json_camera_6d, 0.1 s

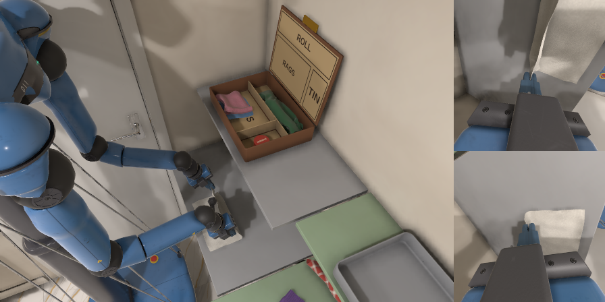R 18 311 1198, 41 43 81, -84 53 14, 2. L -68 152 1344, 46 51 73, -81 58 10, 2. Base. Camera 1196, -5 -65 -75
{"right": {"position": [0.018, 0.311, 1.198], "rotation": [0.367, 0.732, -0.573, -0.836, 0.530, 0.141], "gripper": 0.002}, "left": {"position": [-0.068, 0.152, 1.344], "rotation": [0.367, 0.640, -0.675, -0.811, 0.576, 0.104], "gripper": 0.002}, "base": [0.000, 0.000, 0.000]}

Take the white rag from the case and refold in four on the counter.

{"right": {"position": [0.003, 0.321, 1.198], "rotation": [0.377, 0.729, -0.571, -0.822, 0.548, 0.157], "gripper": 0.000}, "left": {"position": [-0.084, 0.161, 1.345], "rotation": [0.365, 0.640, -0.676, -0.799, 0.588, 0.124], "gripper": 0.000}, "base": [0.000, 0.000, 0.000]}
